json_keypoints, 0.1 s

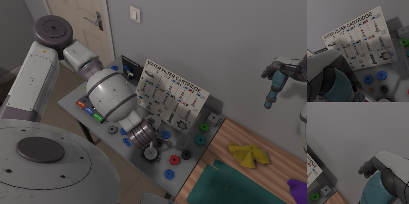R 616 -438 567, 0 0 -100, 100 0 0, 119, tips 21 -14 152, 30 130 154, 6 130 155. L 466 -72 242, -1 1 -100, -99 -10 1, 1, tips 22 -42 153, 24 -72 156, 9 -55 93. Base. Camera 69 -169 1063, 57 15 -81, 31 -95 4
{"right": {"points": [615.4, -437.9, 686.6, 546.4, -438.1, 566.4, 685.4, -438.1, 566.9], "thumb": [21.3, -13.6, 151.9], "index": [30.0, 129.6, 153.6], "middle": [5.7, 130.3, 154.5]}, "left": {"points": [468.0, -73.7, 362.3, 455.8, -73.3, 242.5, 476.7, -71.1, 242.2], "thumb": [21.8, -42.2, 153.2], "index": [24.3, -72.4, 155.6], "middle": [8.8, -54.7, 92.5]}, "base": [0.0, 0.0, 0.000]}

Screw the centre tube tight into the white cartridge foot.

{"right": {"points": [615.7, -437.2, 686.2, 546.5, -437.7, 566.0, 685.5, -437.7, 566.3]}, "left": {"points": [468.6, -73.0, 362.8, 457.8, -68.4, 243.0, 476.3, -75.9, 242.7], "thumb": [22.3, -48.6, 151.2], "index": [25.7, -64.9, 152.5], "middle": [8.8, -54.7, 91.0]}, "base": [-0.1, -0.1, 0.000]}
